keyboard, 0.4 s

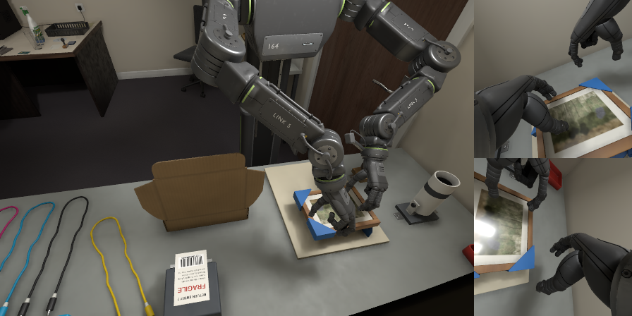R 220 507 315, -28 96 -8, 84 20 -50, 61, tips 13 2 105, 20 76 106, 5 76 106, -8 34 56, -18 33 50. L 329 526 402, -37 92 -12, -28 1 96, 52, tips 13 -7 105, 20 -71 106, 5 -71 105, -8 -34 55, -18 -33 50. Base. Camera 650, 0 68 73, 100 0 0

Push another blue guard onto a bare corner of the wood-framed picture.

R> d1 r2 w1 L> d61 f15 w3 i1 q8 l3 x10 thumb 0 -2 0 index 0 2 0 middle 0 3 0
